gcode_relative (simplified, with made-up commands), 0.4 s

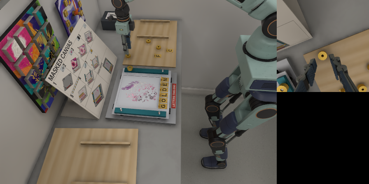R 650 -136 73, -1 0 -100, -12 -99 0, 38. Base. Camera 429 731 799, 13 -61 -78, -99 -13 -6

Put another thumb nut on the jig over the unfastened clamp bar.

G91 G1 X0.1 Y-0.5 Z-2.9 A0.1 B-0.5 C0.2 S38.4
